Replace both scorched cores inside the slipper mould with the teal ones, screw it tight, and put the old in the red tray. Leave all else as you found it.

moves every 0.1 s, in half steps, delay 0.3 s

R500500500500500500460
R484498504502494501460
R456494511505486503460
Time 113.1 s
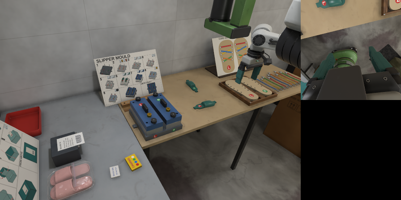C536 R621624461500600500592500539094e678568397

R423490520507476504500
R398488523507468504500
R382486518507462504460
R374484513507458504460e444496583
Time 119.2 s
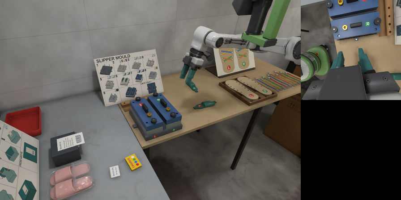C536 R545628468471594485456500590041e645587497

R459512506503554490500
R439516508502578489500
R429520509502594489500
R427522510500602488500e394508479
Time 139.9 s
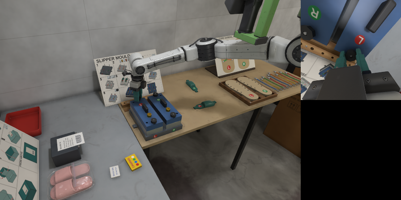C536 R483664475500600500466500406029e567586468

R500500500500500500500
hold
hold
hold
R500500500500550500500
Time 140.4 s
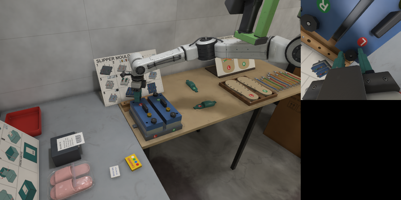C536 R483664475500600500480500402038e567585468

R500500500500600500500e501502498
R500498500500618500500
R500498500500620500500
R500500500500620500500e503506499
R502500501500620500500
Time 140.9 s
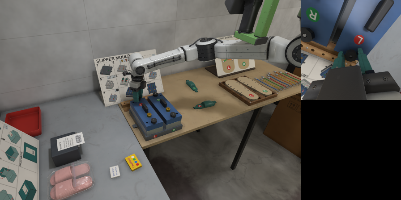C536 R483664475500600500447500415038e567586468

R502498501500620500500
R501500498500620500500e503506499
R501500498500620500500
R500498500501620498500
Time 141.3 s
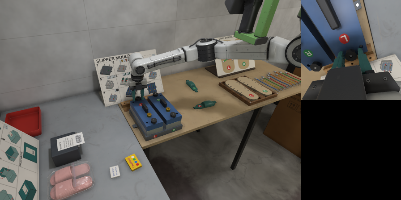C536 R483664475500600500401500488038e567587468

R500500500500620500500e498504499
R500500500500620500500
R502498501500620500500
R501500498500620500500
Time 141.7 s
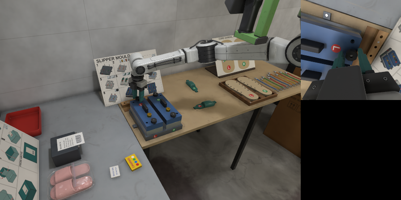C536 R483664475500600500429500570038e567589467

R500500500500620500500e500508496
R500500500500620500500
R500498500500620500500
R501500498500620500500e502512497
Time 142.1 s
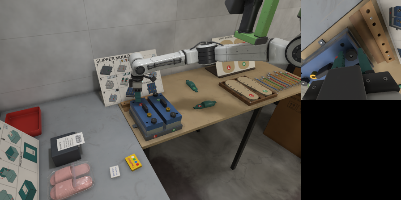C536 R483664475500600500510500599038e568591467

R500500500500620500500
R501500498500620500500e499508497
R501500498500620500500
R500498500500620500500
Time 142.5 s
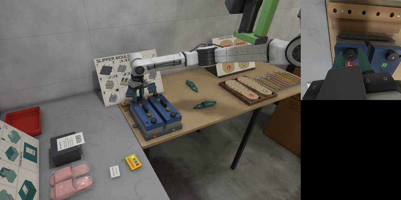C536 R483664475500600500584500554038e568593466

R500498500500620500500e500512493
R500500500500616500482
R500500500500596500500
R500500500500568500500
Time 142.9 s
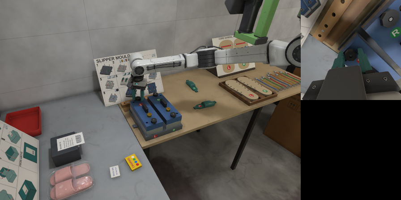C536 R483664475500600500595500468038e568596465

R500498500502536501500
hold
hold
hold
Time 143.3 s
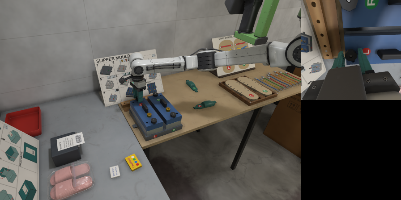C536 R483664475500600500552500414038e568598463

hold
R501500498500500500500
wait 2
R501498498500450500500e499488509
R501498498500400500500
R501498498500380500500
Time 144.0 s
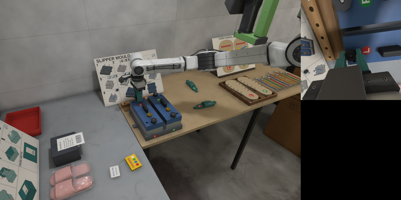C536 R483664475500600500547500412029e568599463

R501498498500380500500e499486509
R501498498500380500500
R501498498500380500500
R501498498500380500500e498486508
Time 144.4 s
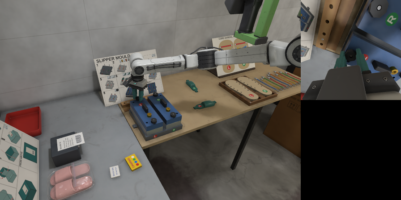C536 R483664475500600500593500462029e568596464

R501498498500380500500
R501498498500378500500
R501498498500378500500e497486505
R501498498500380500500
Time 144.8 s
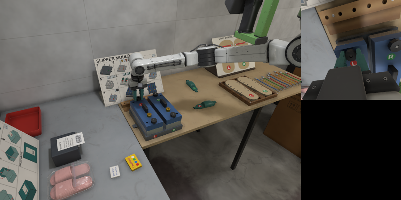C536 R483664475500600500588500548029e568593466

R501498498500380500500
R501498498500380500500e497488505
R501498498500380500500
R501498498500380500500
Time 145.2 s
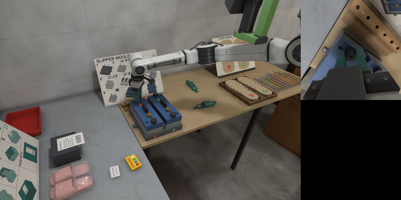C536 R483664475500600500517500599029e568591467

R501498498500380500500e498490503
R501498498500380500500
R501498498500380500500
R501498498500380500500e499490502
